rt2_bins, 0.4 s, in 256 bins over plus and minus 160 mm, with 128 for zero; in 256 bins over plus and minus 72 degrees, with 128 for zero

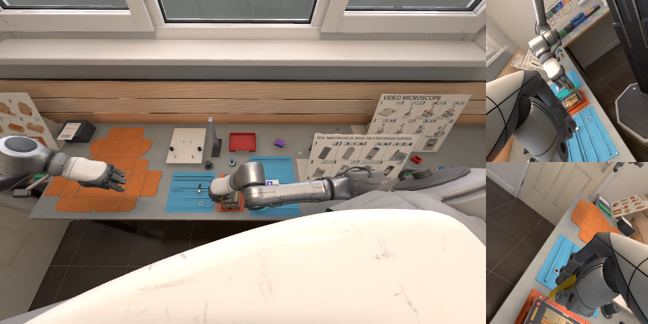R 367 -10 123, 3 3 -100, 33 94 4, 4, tips 17 38 134, 26 59 135, 8 58 135, -11 38 70. L 450 300 273, -6 -17 -98, 31 94 -17, 0, tips 23 -48 87, 19 -52 135, 6 -47 80, -11 -44 71. Base. Head -18 60. Camera 117 -20 828, 47 -16 -87, -31 -95 0

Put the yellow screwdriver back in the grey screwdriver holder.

0 128 128 128 128 128 117 255 128 128 128 128 128 128 128 128 128 128 128 128 128 128 128 128 128 128 255 128 128 128 128 128 128 128 128 128 128 128 128 128 128 128 128 128
